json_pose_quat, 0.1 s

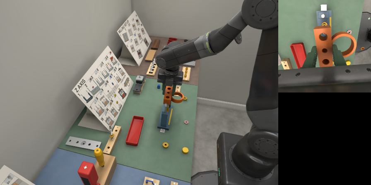R 438 -210 188, 0 0 -100, -100 -4 0, 34. Base. Camera 382 483 811, 21 -71 -67, -96 -27 -2
{"arm": {"position": [0.438, -0.210, 0.188], "rotation": [0.002, -0.720, 0.694, -0.001], "gripper": 0.034}, "base": [0.000, 0.000, 0.000]}

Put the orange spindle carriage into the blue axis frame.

{"arm": {"position": [0.438, -0.209, 0.172], "rotation": [0.002, -0.705, 0.709, 0.000], "gripper": 0.024}}
